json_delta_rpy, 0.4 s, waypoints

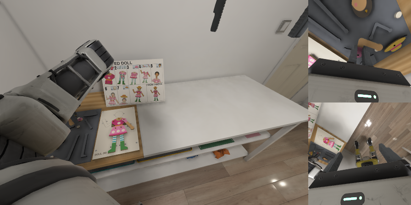R 403 4 1285, 0 0 -100, 0 -100 0, 110. L 241 599 849, 0 1 -100, 28 96 1, 15. Base. Head 29 41. Camera 114 41 1309, 66 37 -65, 49 -87 0

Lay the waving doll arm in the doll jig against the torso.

{"right": {"position": {"x": 0.0, "y": -0.1, "z": 0.0}}, "left": {"position": {"x": 79.7, "y": -108.6, "z": -0.5}, "rotation": {"roll": -0.2, "pitch": 0.1, "yaw": -0.1}, "grip": 0.07}, "base": {"forward": 0.2, "left": 0.1, "turn_left": 0.0}}
